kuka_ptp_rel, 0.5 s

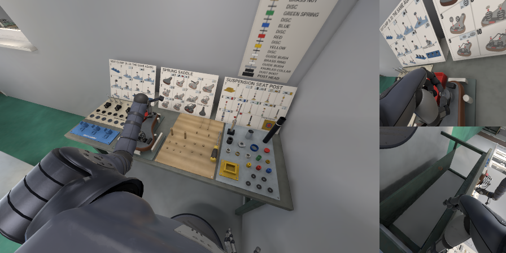R joints -50 12 -5 99 125 -31 135, 229 -163 703, 95 -2 -30, -5 98 -22, 96, tips 15 -12 123, 21 106 124, 4 106 125, -13 107 122, -28 104 102. L joints 15 30 22 83 6 -75 27, 515 594 860, 1 -1 -100, -63 -77 0, 3, tips 17 -34 106, 18 -60 108, 7 -43 73, -10 -40 64, -22 -39 57. Torso joints 740. Head 32 49. Camera 116 41 1449, 56 35 -75, 52 -85 0

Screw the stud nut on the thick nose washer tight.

R: PTP_REL {A1 -0.10, A2 -0.08, A3 0.04, A4 0.04, A5 0.02, A6 -0.07, A7 -0.15}
L: PTP_REL {A1 2.09, A2 -2.00, A3 -0.29, A4 -0.75, A5 -6.80, A6 -3.10, A7 7.41}
L: GRIP(0.0)
L: SET_thumb({thumb_x 0.7, thumb_y -1.2, thumb_z -1.6})
L: SET_index({index_x 1.3, index_y 4.1, index_z -1.4})
L: SET_middle({middle_x 0.0, middle_y 0.1, middle_z -2.2})
L: SET_ring({ring_x 0.0, ring_y 0.0, ring_z -2.0})
L: SET_little({little_x -0.2, little_y -0.5, little_z -2.3})
